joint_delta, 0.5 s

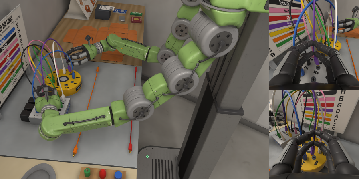R joints 15 3 0 92 91 -61 28, 633 -148 140, 81 57 -16, 58 -81 3, 0, tips 18 -3 147, 18 7 148, -18 5 147, -18 -6 148. L joints 15 25 11 46 111 -95 18, 667 103 140, 42 -89 -15, -91 -41 -7, 0, tips 18 2 147, 18 -7 148, -18 -8 148, -18 7 148. Torso joints 788. Base. Camera 306 867 839, -2 -76 -64, -99 -5 9

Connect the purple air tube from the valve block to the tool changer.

R500501499500495503463500t500521488i500469480m500471481r500530481 L501497500502500500493501t500479488i500531480m500532480r500468481
